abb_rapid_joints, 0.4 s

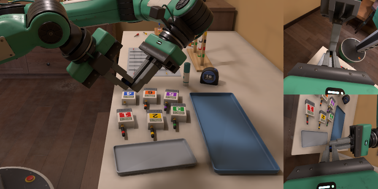R joints 91 -14 -70 57 -89 62 -105, 613 344 236, 8 71 -70, 8 70 71, 9. L joints 106 62 -99 77 142 -88 101, 616 370 222, -9 -72 -69, -99 11 1, 9. Torso joints 512. Camera 1109 35 506, -72 52 -46, 58 81 0
T_ROB_R: MoveAbsJ [90.7,-14.2,-70.4,57.3,-89.4,62.5,-104.6], vmax, fine, tool0;
T_ROB_R: g_MoveTo 8.7;
T_ROB_L: MoveAbsJ [106.0,61.9,-99.3,77.2,142.1,-88.3,100.7], vmax, fine, tool0;
T_ROB_L: g_MoveTo 8.6;
Set_torso [511.7];

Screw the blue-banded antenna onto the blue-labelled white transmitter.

T_ROB_R: MoveAbsJ [90.7,-14.2,-70.4,57.2,-89.4,62.5,-104.7], vmax, fine, tool0;
T_ROB_R: g_MoveTo 0.0;
T_ROB_L: MoveAbsJ [105.8,61.8,-99.2,77.2,142.2,-88.3,100.1], vmax, fine, tool0;
T_ROB_L: g_MoveTo 25.6;
